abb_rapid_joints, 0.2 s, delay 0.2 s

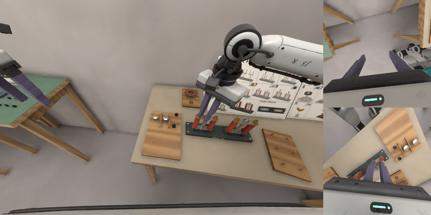R joints 94 45 -83 114 -83 97 123, 406 -176 157, 0 1 -100, 80 59 0, 19. L joints -35 114 42 91 109 -94 4, 433 453 229, 0 0 -100, -22 -98 0, 92. Torso joints 380. Base. Head -1 48. Camera 148 -2 497, 67 -1 -75, -2 -100 0
T_ROB_R: MoveAbsJ [94.2,45.2,-83.5,113.6,-83.3,97.3,122.6], vmax, fine, tool0;
T_ROB_R: g_MoveTo 18.9;
T_ROB_L: MoveAbsJ [-34.8,113.8,41.9,90.7,109.4,-93.9,3.8], vmax, fine, tool0;
T_ROB_L: g_MoveTo 91.9;
Set_torso [379.8];
Set_base [0.0,0.0,0.0];
Set_head [-0.9,48.2];

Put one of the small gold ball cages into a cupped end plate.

T_ROB_R: MoveAbsJ [94.6,48.0,-83.5,109.5,-83.8,98.4,123.0], vmax, fine, tool0;
T_ROB_R: g_MoveTo 0.0;
